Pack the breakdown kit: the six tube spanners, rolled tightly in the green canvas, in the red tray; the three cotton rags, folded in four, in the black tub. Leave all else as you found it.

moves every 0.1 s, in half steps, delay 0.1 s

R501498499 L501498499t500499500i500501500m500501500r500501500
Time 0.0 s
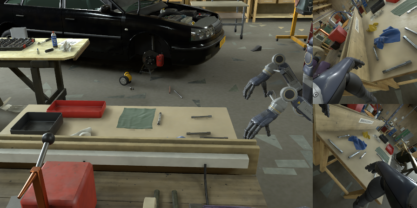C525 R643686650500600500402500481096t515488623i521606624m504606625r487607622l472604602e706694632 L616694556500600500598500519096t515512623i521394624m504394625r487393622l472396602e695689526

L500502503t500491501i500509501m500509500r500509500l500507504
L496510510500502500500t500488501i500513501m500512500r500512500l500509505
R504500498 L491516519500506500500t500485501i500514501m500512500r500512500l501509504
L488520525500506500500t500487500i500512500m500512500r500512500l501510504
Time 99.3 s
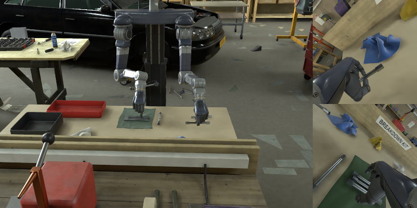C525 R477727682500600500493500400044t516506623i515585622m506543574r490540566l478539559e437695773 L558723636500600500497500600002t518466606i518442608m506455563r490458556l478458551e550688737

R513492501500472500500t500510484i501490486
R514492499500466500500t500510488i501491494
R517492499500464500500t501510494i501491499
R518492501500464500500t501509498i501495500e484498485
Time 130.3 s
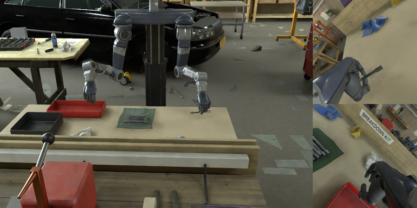C525 R401710686500600500511500401009t518530606i518564607m506543574r490541565l478539559e427693772 L568728686499600499490501600001t517465606i518443607m507456564r491459558l479460552e547693786

L446464496500502500500
L438480500500504500500
L433492498500506500500r500498499
L432496497
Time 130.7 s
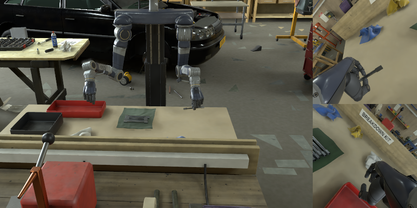C525 R401710686500600500511500401009t518530606i518564607m506543574r490541565l478539559e427693772 L555722686500600499493501600001t518465606i519443608m507455562r490458557l478459551e549693786

L432498500500504500500
L432500500500504500500
L432500497500504500500
L432498497500504500500
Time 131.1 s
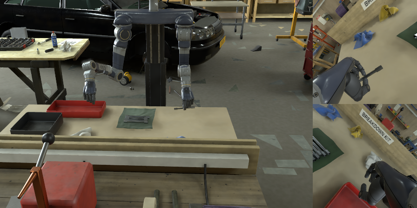C525 R401710686500600500511500401009t518530606i518564607m506543574r490541565l478539559e427693772 L540722685500600499496501600001t518465606i519443608m507455562r490457556l478459551e552693785

L431498499501506501500
L432498500
L433498498500504500500
L433498498500504500500
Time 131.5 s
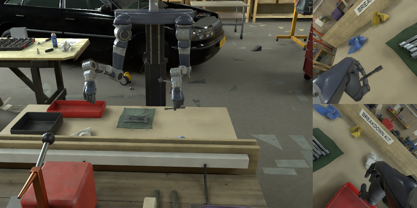C525 R401710686500600500511500401009t518530606i518564607m506543574r490541565l478539559e427693772 L525722684500600500499500600001t518465606i519443608m507455562r490457556l478459551e552694780

L432498497500504500500
L431498499500504500500
L432498500500504500500
L433498498499504501500
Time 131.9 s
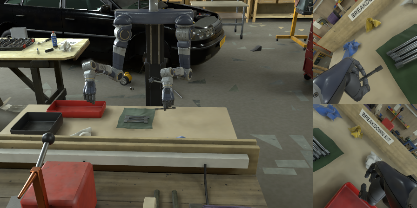C525 R401710686500600500511500401009t518530606i518564607m506543574r490541565l478539559e427693772 L509722683500600500502500600001t518465606i519443608m507455562r490457556l478459551e551695772

L433498498499504501500
L432498500500506500500
L433498498
L432498497500504500500
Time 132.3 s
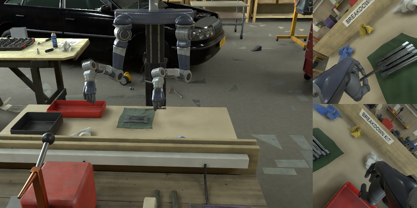C525 R401710686500600500511500401009t518530606i518564607m506543574r490541565l478539559e427693772 L494722683501600500505500600001t518465606i519443608m507455562r490457556l478459551e547695764

L432498497500504500500
L433498498500504500500
L435502500500504503500
L438510500500504503500
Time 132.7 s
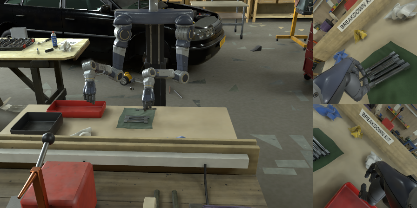C525 R401710686500600500511500401009t518530606i518564607m506543574r490541565l478539559e427693772 L479722682500600500508500600001t518465606i519443608m507455562r490457556l478459551e541693755

L446524499500504500500
L457536499
L472538501
L483530501t500496499i501506497
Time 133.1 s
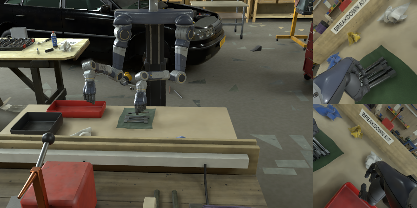C525 R401710686501600500511500401009t518530606i518564607m506543574r490541565l478539559e427693772 L469729682501600500510500600001t518465606i519443608m507455562r490457556l478459551e537692750

L493518502
hold
hold
hold
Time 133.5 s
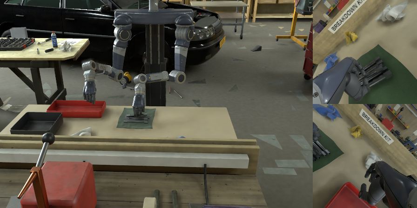C525 R401710686501600500511500401009t518530606i518564607m506543574r490541565l478539559e427693772 L468732681501600500510500600001t518465606i519443608m507455562r490457556l478459551e537692750

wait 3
L503498503
hold
hold
L501500501
L501502501
L503504500
L504504501499498501500
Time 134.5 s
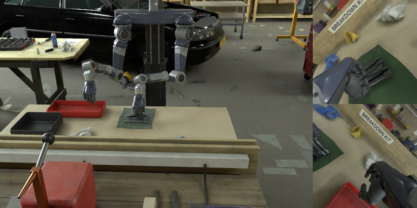C525 R401710686501600500511500401009t518530606i518564607m506543574r490541565l478539559e427693772 L468732682501600500510500600001t518465606i519443608m507455562r490457556l478459551e537692750

L503504503
L500504503
L501504501
L501502501500498500500
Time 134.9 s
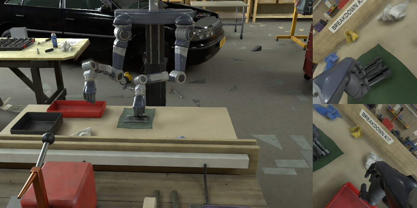C525 R401710686501600500511500401009t518530606i518564607m506543574r490541565l478539559e427693772 L468734682500600500509500600001t518465606i519443608m507455562r490457556l478459551e537692751

hold
hold
hold
Lt500497499i500503498
Lt500501500i500501500
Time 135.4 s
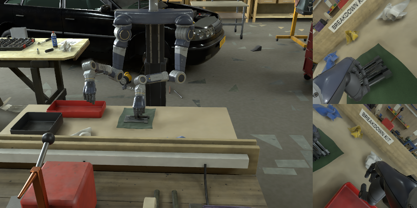C525 R401710686501600500511500401009t518530606i518564607m506543574r490541565l478539559e427693772 L468734681500600500508500600001t518465606i519443608m507455562r490457556l478459551e537692750

Lt500502500i500498500
Lt500503501i500497500
Lt500503501i499496500
Lt500501500i499496500m500501502r500501502l500501501
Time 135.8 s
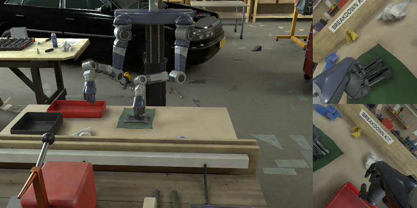C525 R401710686501600500511500401009t518530606i518564607m506543574r490541565l478539559e427693772 L468734681500600500508500600005t517469607i518440608m507455562r490457556l478459551e537692750

Lm500501506r500503503l500501503
Lt500499499r500502506
Lm500500506r500501504l501501505
Lm500500506r500500503
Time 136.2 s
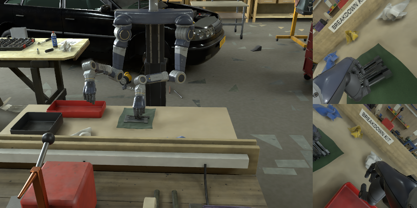C525 R401710686501600500511500401009t518530606i518564607m506543574r490541565l478539559e427693772 L468734681500600500508500600006t517468607i518438608m507456569r490460561l478460555e537692750

Lr500500502l500500503
Lr500500502l500500502
Lm500500502r500500502l500500502
L503496503r500500502
L503488503r500500502
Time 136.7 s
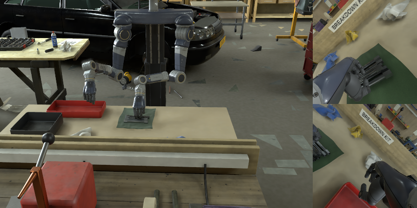C525 R401710686501600500511500401009t518530606i518564607m506543574r490541565l478539559e427693772 L468734681500600500508500600006t517468606i518438608m507457574r490460564l478461559e537692751

L503482503
L501476501
L501472501
L501474501
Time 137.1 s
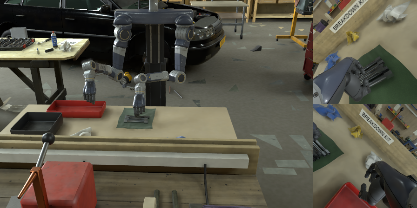C525 R401710686501600500511500401009t518530606i518564607m506543574r490541565l478539559e427693772 L468730682500600500508500600006t517468606i518438608m507457574r490460566l478460559e537692750

L501478501
L501484501
L503490500
hold
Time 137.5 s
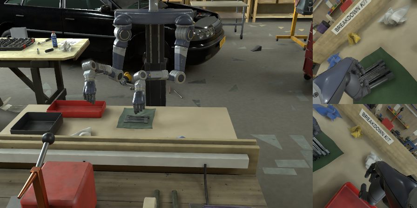C525 R401710686501600500511500401009t518530606i518564607m506543574r490541565l478539559e427693772 L468726682500600500508500600006t517468606i518438608m507457574r490460566l478460559e536691749

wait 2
Lt500501501i499499502
Lt501508509i498490511
Lt501520517i497474517
Lt501534516i497466513
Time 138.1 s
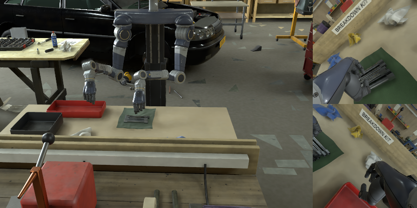C525 R401710686501600500511500401009t518530606i518564607m506543574r490541565l478539559e427693772 L468726681500600500508500600014t518473612i516431616m507457574r490460566l478460559e536691749

Lt499532508i500472504
Lt497523499i501484498
Li501493498
hold
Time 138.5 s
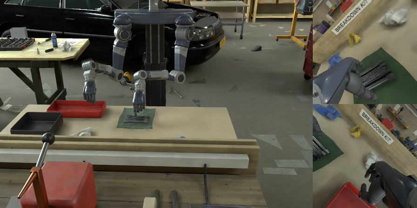C525 R401710686501600500511500401009t518530606i518564607m506543574r490541565l478539559e427693772 L468726681500600500508500600067t517509624i515396624m507457574r490460566l478460559e536691749

hold
hold
Rt500499502i499502504
Rt500491511i497512513
Rt501476517i497528517
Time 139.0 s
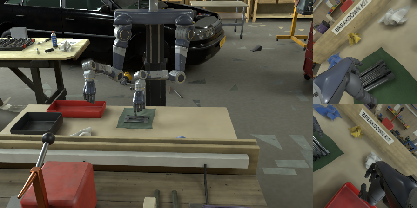C525 R401710686501600500511500401011t518529608i518566611m506543574r490541565l478539559e427693772 L468726681500600500508500600071t516512623i515395624m507457574r490460566l478460559e536691749

Rt499465514i498535511
Rt499471506i500524503
Rt498483500i501512498
Rt498492498
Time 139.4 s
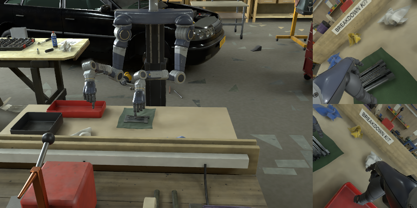C525 R401710686501600500511500401065t517493624i515603625m506543574r490541565l478539559e427693772 L468726681500600500508500600071t516512623i515395624m507457574r490460566l478460559e536691749

hold
hold
hold
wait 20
R509498508500494500500t500510502i500495501 L507494510500510500500t499488502i500511502
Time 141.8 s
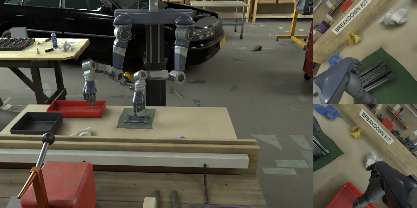C525 R401710686501600500511500401071t515488623i515603624m506543574r490541565l478539559e427693772 L468726681500600500508500600071t516512623i515395624m507457574r490460566l478460559e536691749

R518500516500486500500t500517502i500488501 L513488518500518500500t499481502i500518502
R525500523499480501500t500515501i500489500 L519484523499526501500i500516501
R529500527499476501500t500510500i500493499 L524480527499532501500t500488500i500512500
R532502527500474500500t500509499i500492499 L525480529500534500500t500488500i500511500
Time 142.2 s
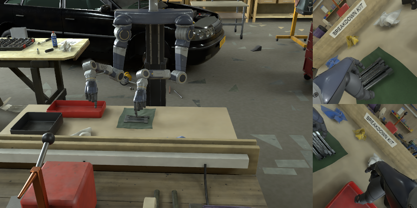C525 R405710689500600499522499402048t515504625i516590626m506543574r490541565l478539559e430694774 L471723685500600499523501597044t515494625i515412625m507457574r490460566l478460559e542693755

R532504527501472501500t500512500i500488500 L524482527500534500500t500487500i500512500
R534504528501472501500t500511500i500488500 L524486527500534500500t500489500i500512500
R534504528500472500500t500510500i500488500 L522490529501534501500t500491500i500512500
R538506530501472499500t500509500i500488500 L520494529501534501500t500492500i500505500
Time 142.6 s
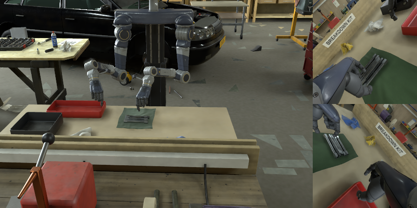C525 R412711695499600500542500409029t515516625i516578625m506543574r490541565l478539559e434694776 L476720691500600499548501588023t515480625i515427626m507457574r490460566l478460559e547695762

R541508530501472499500t500509500i500490500 L520498529500534500500t500497500i500505500
R541508530500470500500t500507500i500495500 L520500529500534500500t500496500
R541508530500468500500t500504500i500497500 L520500529500534500500t500498499i500504499
R542508531500470500500t500501499i500497499 L521502527500532500500t501492498i501508498m500500497r500500498l501500499
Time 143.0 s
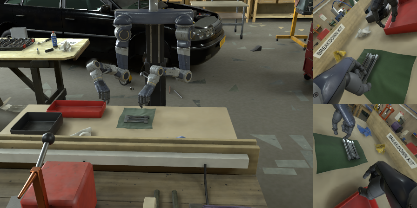C525 R420713701500600500561500421014t515526625i516567626m506543574r490541565l478539559e439695777 L480719697499600500569501573014t515474625i515433626m507457574r490460566l478460559e550695768

R542508531500470500500t500506498i500492498m500500499r500500499l501500499 L520504529500532500500t500499500i500501500m499500500r500500501l501501501
R541510530501470499500t499501500i499500500m500500501r500499501l501500500 L518502530500534500500r500500501
R541510530501470499500m500500501 L520502529500534500500r500500501l500500501
R541508530500470500500t500498501r500500501 L520502529500534500500
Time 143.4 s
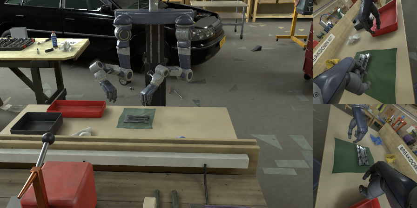C525 R429716707500600500578500437009t515529624i515564625m506543574r490540566l479539559e445695779 L484720703499600500585501553011t515472624i515435625m506457574r490460566l479461560e552695773

R542508528501470501500 L518502528500534500500i500499500
R541510530501470501500 L520502529501534499500
R541510530500468500500 L518502530501534499500
R541510530500468500500 L518504528500534500500
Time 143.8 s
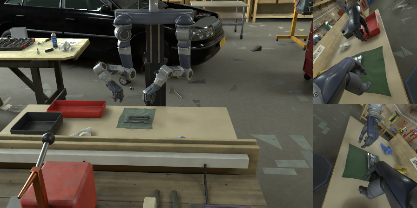C525 R438718713499600500590500457012t515528624i515566625m506543575r490540566l479539559e451694781 L488720709500600500595500530012t515473624i516434625m506456574r490460566l479461560e552694776

R539510528500470500500 L517506526500534500500
R538516527501472499500 L515512525500532500500
R531526523501474499500 L514518524500530500500
R522538518500478500500e524496506 L509530519500526500500
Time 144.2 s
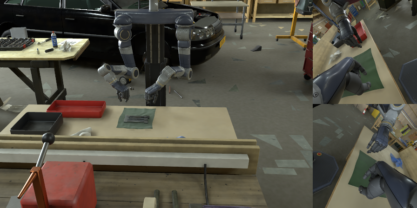C525 R446721719500600500598500478012t515528624i515566625m506543575r490540566l479539559e455694783 L491722714499600500600501505012t515473624i516434625m506456574r490460566l479461560e552694777

R515544514500482500500e523496505 L506538514500520500500
R507538510500488500500 L505534510501514499500
R503524506500492500500 L503522506500508500500
R502512504 L500510503500504500500
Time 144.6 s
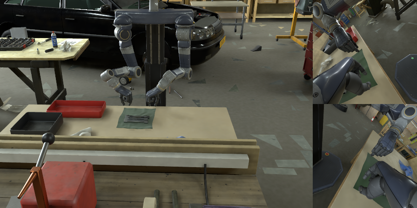C525 R449730721500600500599500490012t515528624i515566625m506543575r490540566l479539559e459693784 L493730717500600500600500491012t515473624i516434625m506456574r490460566l479461560e552694778

hold
R501498501
L501498501
R501500501 L501500501
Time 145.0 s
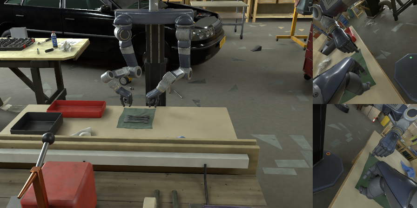C525 R449730721500600500600500491012t515528624i515566625m506543575r490540566l479539559e459693784 L493731717500600500600500490012t515473624i516434625m506456574r490460566l479461560e552694777

R501504501 L500504503
R501510501 L502510504
R501512501 L502512504
R501512501 L502512504
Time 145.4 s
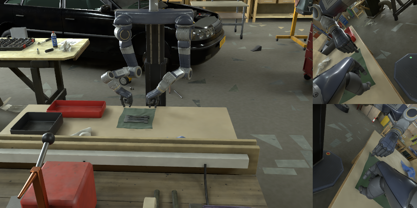C525 R449732721500600500600500491012t515528624i515566625m506543575r490540566l479539559e459693784 L493732717500600500600500490012t515473624i516434625m506456574r490460566l479461560e552694778

hold
L500502503
hold
hold
hold
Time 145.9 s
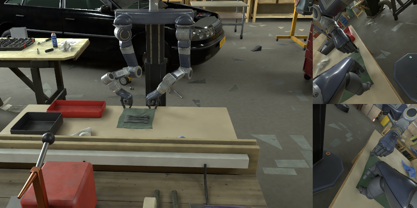C525 R449733721500600500600500491012t515528624i515566625m506543575r490540566l479539559e459693784 L493733718500600500600500490012t515473624i516434625m506456574r490460566l479461560e552694779

R500500503
R499500501 L499500501
R499500501
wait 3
R500500503 L500502503
R500502503
L501504501
